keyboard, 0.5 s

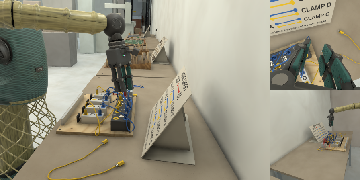R -35 269 814, 18 97 -14, -62 1 -78, 30. Base. Camera 501, 1 33 94, 100 -3 0

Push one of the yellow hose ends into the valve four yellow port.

> a36 f1 s70 i5 e38 j3
